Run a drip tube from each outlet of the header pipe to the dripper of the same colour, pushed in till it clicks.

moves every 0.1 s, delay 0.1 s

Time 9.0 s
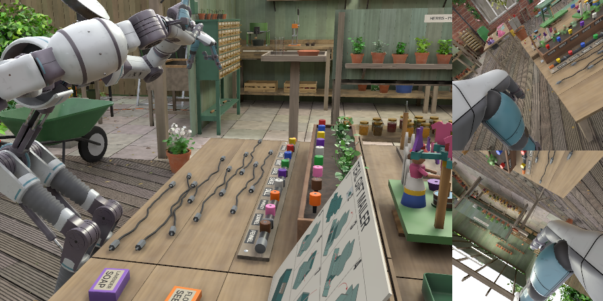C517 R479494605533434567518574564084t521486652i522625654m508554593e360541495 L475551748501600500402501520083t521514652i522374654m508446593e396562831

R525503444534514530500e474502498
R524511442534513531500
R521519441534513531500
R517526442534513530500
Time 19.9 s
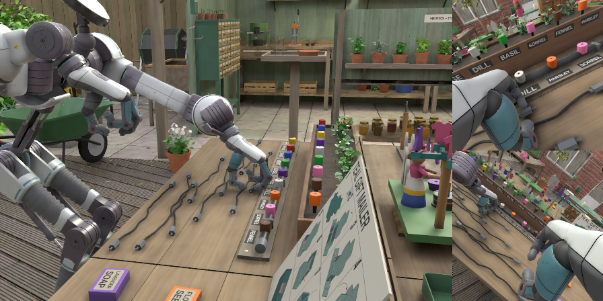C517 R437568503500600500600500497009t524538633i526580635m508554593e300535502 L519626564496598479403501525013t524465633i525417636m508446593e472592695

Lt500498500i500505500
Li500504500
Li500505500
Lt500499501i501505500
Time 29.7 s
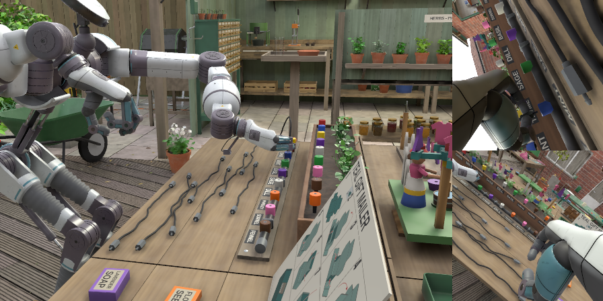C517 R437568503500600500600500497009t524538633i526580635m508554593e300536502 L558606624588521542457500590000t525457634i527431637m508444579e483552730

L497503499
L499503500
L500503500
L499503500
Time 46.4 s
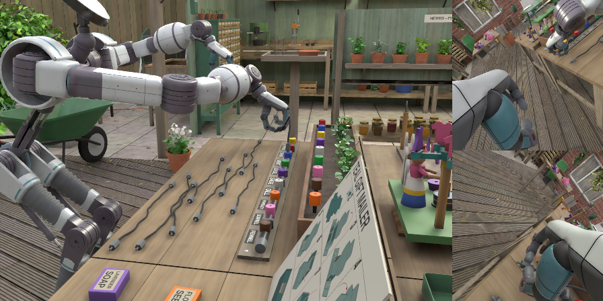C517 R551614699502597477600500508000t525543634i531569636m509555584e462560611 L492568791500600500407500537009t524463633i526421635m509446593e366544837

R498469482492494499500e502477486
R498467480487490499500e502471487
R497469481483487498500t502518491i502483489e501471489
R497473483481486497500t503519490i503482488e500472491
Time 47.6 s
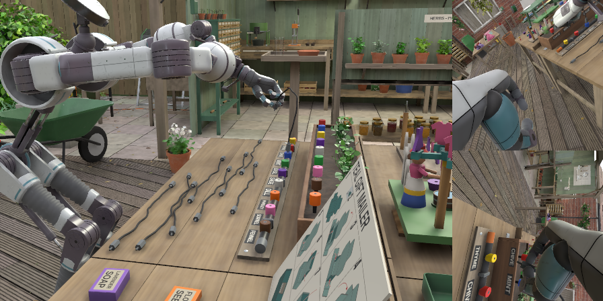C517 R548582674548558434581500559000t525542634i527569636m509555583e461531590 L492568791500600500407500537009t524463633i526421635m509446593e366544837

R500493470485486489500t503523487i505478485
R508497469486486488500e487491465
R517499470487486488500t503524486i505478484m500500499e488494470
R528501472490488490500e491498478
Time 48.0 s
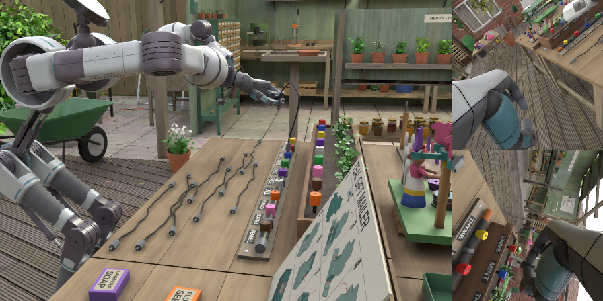C517 R553578660572530438565501576000t525543634i527569636m509556582e455526573 L492568790500600500407500537009t524463633i526421635m509446593e366544837

R537502473493491492500t503525485i505477483m500500499e494504484
R544503474e498509492
R547504476499498498500t503526484i505476482m500500499e501510499
R547506478e503510504
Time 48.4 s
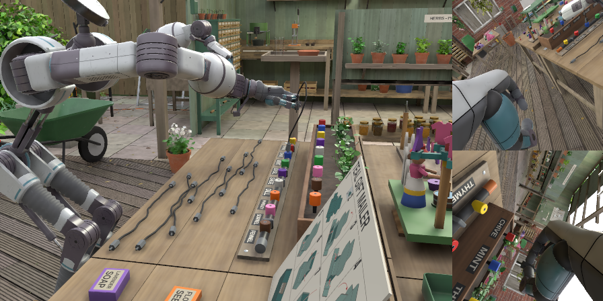C517 R568578651579520442559502581000t525543634i528569636m509556581e454527568 L492568790500600500407500537009t524463633i526421635m509446593e366544837

R543509480t504527484i506475482e505511508
R535511484
R526514488t504528483i506474481m500500499
R516513493
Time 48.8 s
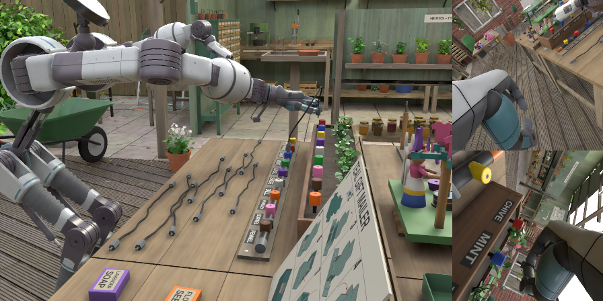C517 R586583643579520442558502581000t525543634i527569636m509556580e456533572 L492568791500600500407500537009t524463633i526421636m509446593e366544837

R508510497t504528482i506473479
hold
R500502500
hold
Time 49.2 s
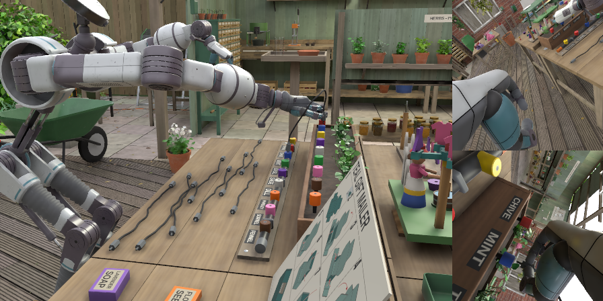C517 R588586642579520443558501581000t525543634i528569636m509555579e456536572 L492568790500600500407500537009t524463633i526421635m509446593e366544837

R500500500
hold
hold
hold
R500499501
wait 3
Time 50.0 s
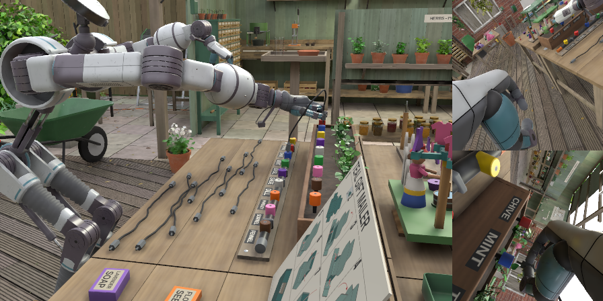C517 R588586642579520443558501581000t525543634i528569636m509555579e456536572 L492568791500600500407500537009t524463633i526421636m509446593e366544837

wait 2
R499502497
R499504496
R499505496
R500504498
R499503500
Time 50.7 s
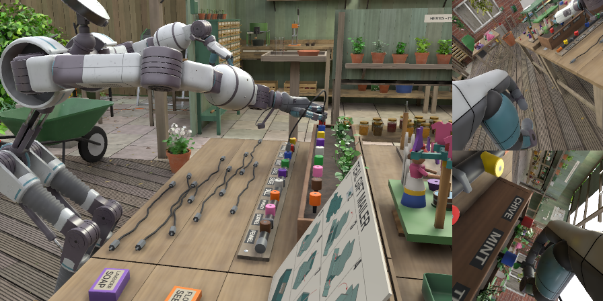C517 R588587641580520443558501581000t525543634i528569636m509555579e456537571 L492568790500600500407500537009t524463633i526421635m509446593e366544837

R499503500e501498502
R497502500
R495502500
R495503500
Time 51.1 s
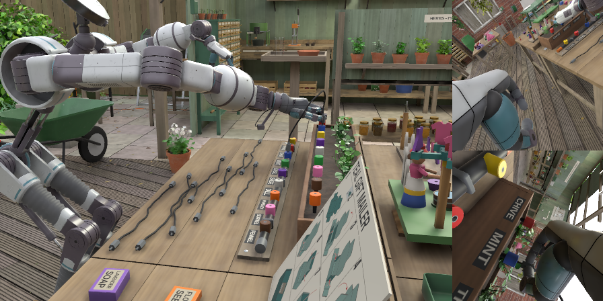C517 R587588641580520443558501581000t525543634i528569636m509555579e456536572 L492568791500600500407500537009t524463633i526421636m509446593e366544837

R496502500
hold
R498503501
R500504500
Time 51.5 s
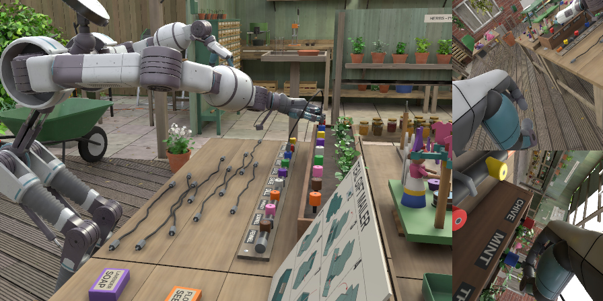C517 R586588641580520443558501581000t525543634i527569636m509555579e456537571 L492568791500600500407500537009t524463633i526421635m509446593e366544837

R501505500
R501506500
R500506500
R500507500
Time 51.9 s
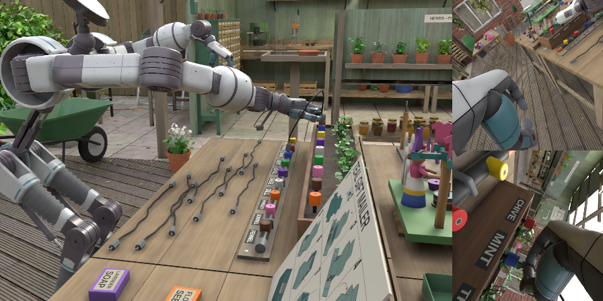C517 R587588641580520443558501581000t525543634i528569636m509555579e456537571 L492568791500600500407500537009t524463633i526421635m509446593e366544837

R500508500
hold
hold
hold
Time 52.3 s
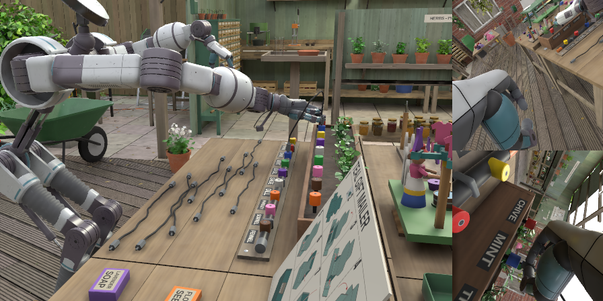C517 R587589641580520443558501581000t524543634i528569636m509555579e456538571 L492568791500600500407500537009t524463633i526421635m509446593e366544837

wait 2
R500504499t503521488i504479485
R500503499t501506497i501493496
R500501499t500499500i500501500
R499499498
R500493498t500499500i500501500
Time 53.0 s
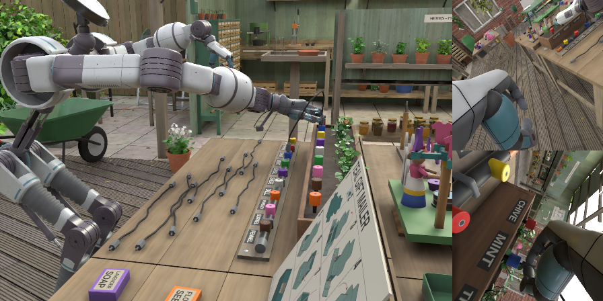C517 R587589641580520443558501581000t524542634i527571637m509555579e456538571 L492568791500600500407500537009t524463633i526421635m509446593e366544837

R501487498t500498500i500501500
R502485497501500499500t500496500i500503500e499489499
R503488497t500494500i499508499m500499504e499492499
R502493498t500497499i499508498m500500507
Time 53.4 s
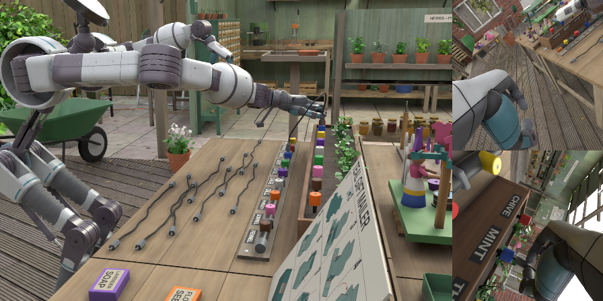C517 R587584640580520443558500581006t524539634i527575636m509555580e455534570 L492568791500600500407500537009t524463633i526421635m509446593e366544837

Rt500500499i499504499m500500507
Ri499500500m500500507
Rt500503500i500498500m500499507
R500500500t500506500i501495500
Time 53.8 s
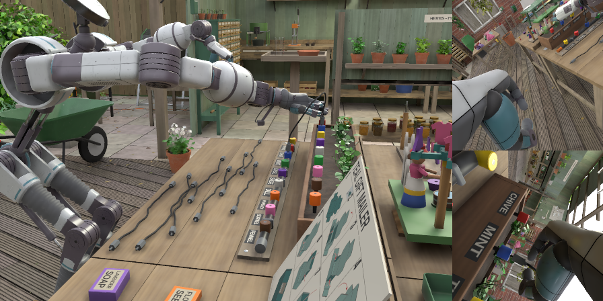C517 R587583640580520443558500581008t524538633i526579635m509555589e455534570 L492568790500600500407500537009t524463633i526421635m509446593e366544837

Rt500504500i501495500
Rt500503500i501495500
Rt500502500i500495500
Rt500502500i500495500
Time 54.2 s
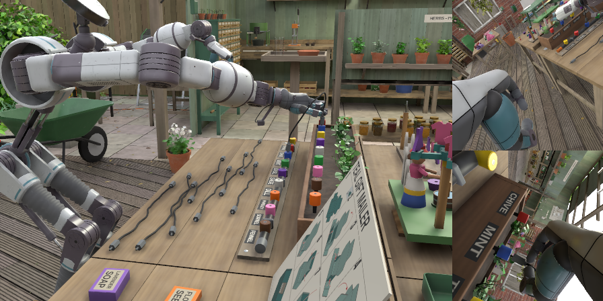C517 R588583640580520443558500581000t524543633i527572635m509554592e455534570 L492568790500600500407500537009t524463633i526421635m509446593e366544837

Rt500503500i500495500
Rt500504500i501495500
Rt500504500i501495499
Rt500504500i501494499
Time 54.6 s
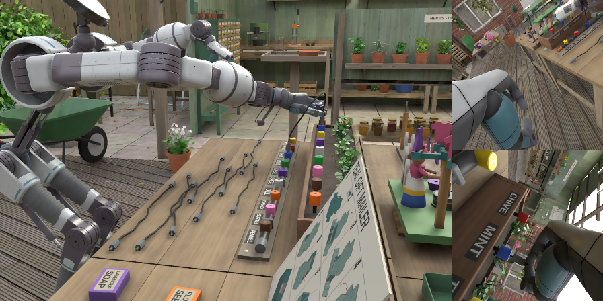C517 R588583640580520443558500581000t524546634i528568636m509554592e455534570 L492568791500600500407500537009t524463633i526421635m509446593e366544837

Rt500505499i500499499
Rt501506497i501493496
Rt502517490i503483489m500500497
Rt504526483i506474481m500499496
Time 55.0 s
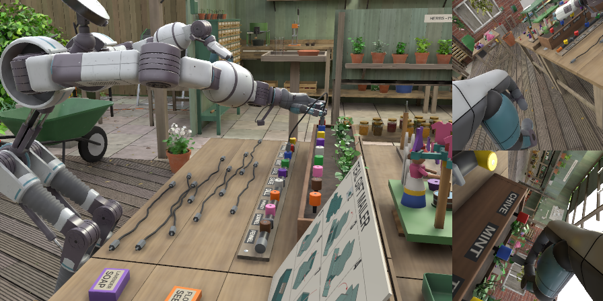C517 R588583640580520443558500581000t525549633i528566635m509554592e455534570 L492568791500600500407500537009t524463633i526421635m509446593e366544837

R500501500t505528480i506473479m500500496
R500503500t504527481m500500496
R501506500m500500496
R501509500m500500496
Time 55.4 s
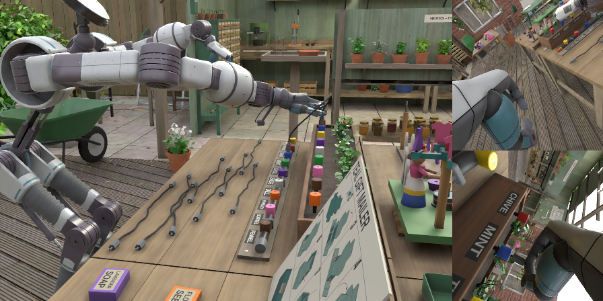C517 R588583640580520443558500581000t525550632i528564635m509554587e455534570 L492568791500600500407500537009t524463633i526421635m509446593e366544837

R501512499m500500496
R502514499m500500496
R502515499m500500496
R502516499m500501497
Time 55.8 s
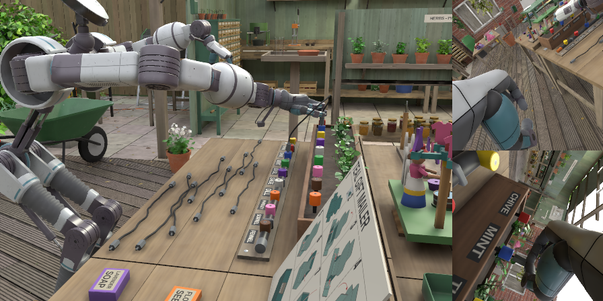C517 R588584640580520443558500581000t525550632i528564635m509554581e455536570 L492568791501600500407501537009t524463633i526421635m509446593e366544837

R502517498
Rm500502499
Ri506474481m500501499
hold
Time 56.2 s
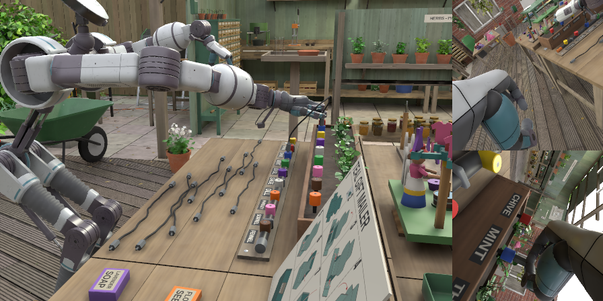C517 R588585640580520443558499581000t525550632i528564634m509556579e455537570 L492568791500600500407501537009t524463633i526421635m509446593e366544837

hold
R501506499t504524484i505477483m500500501
R501500499t501510493i502491493m500499506
R501500499t500493499i499508499m500499511e500494501
R499500500t499487501i498515501m500499511e500495501
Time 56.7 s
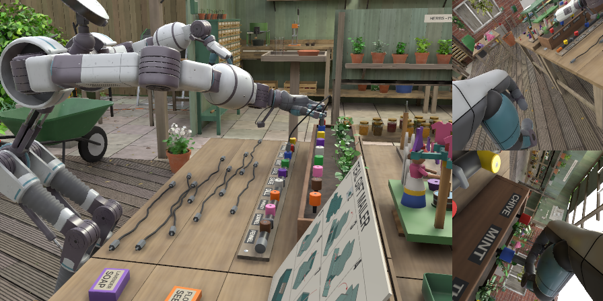C517 R588585640580521443558500581000t525550632i528565634m509555582e455535570 L492568791500600500407500537009t524463633i526421635m509446593e366544837

R494499504t499486502i498516502
R488498508t500490502i499510501
R477495515t500497500i500502500m500500502
R466493521t500501500e497491495
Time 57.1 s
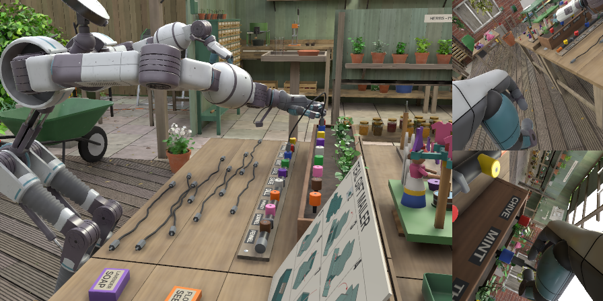C517 R585585641580520443558500581011t524536633i526581635m509554591e455535570 L492568790500600500407500537009t524463633i526421636m509446593e366544837

R458491523i500498500e497486496
R454490522500501500500e497488496
R452490520e496490494
R452493517e497491496
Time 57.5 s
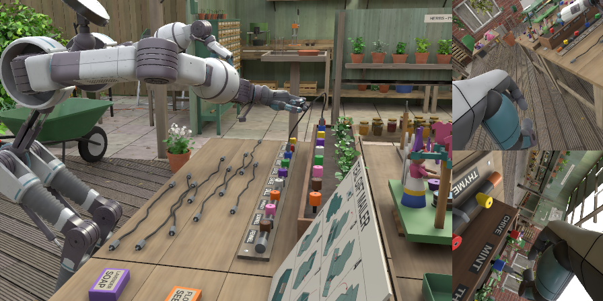C517 R566580651580520443558500581009t524537633i526580635m509554593e453529566 L492568791500600500407500537009t524463633i526421636m509446593e366544837

R451497510500502500500e496491494
R451502501500504500500e496496493
R458510486500508500500
R468519472500511500500
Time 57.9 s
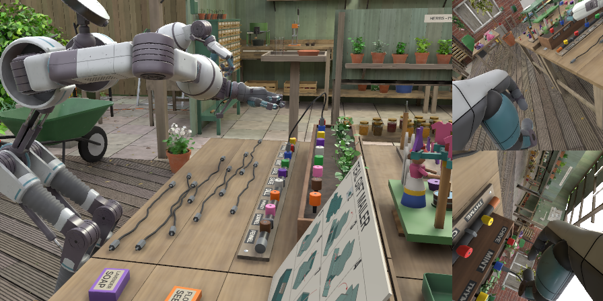C517 R547580654579520442560500580009t524537633i526579635m509554593e452527564 L492568791500600500407500537009t524463633i526421635m509446593e366544837

R480526463499513501500e496514489
R490529461499513501500e497514492
R504532466500510500500e498518493
R516534472500506500500e499521495
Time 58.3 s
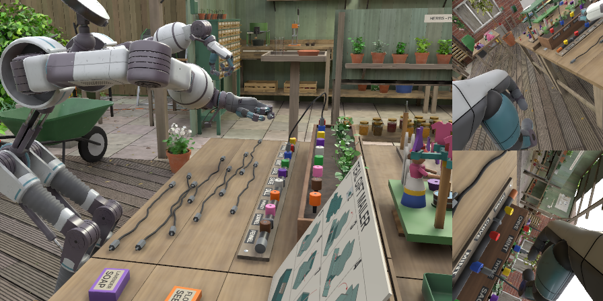C517 R537591638567521429573500569009t524537633i526579635m509554593e449535558 L492568790500600500407500537009t524463633i526421635m509446593e366544837

R524530478e500517498
R525522484e501512501
R519513490e501508501
R512507494e500504500
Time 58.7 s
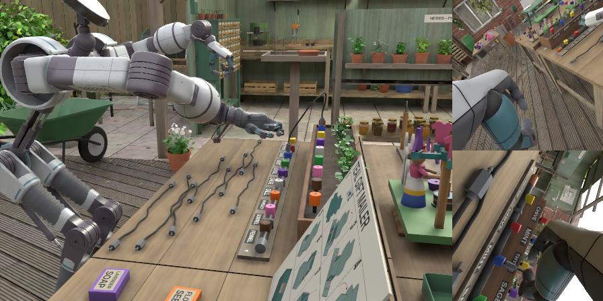C517 R547602629564520426575500566009t524537633i526579635m509554593e450541558 L492568790500600500407500537009t524463633i526421635m509446593e366545837

R506502497
hold
hold
hold
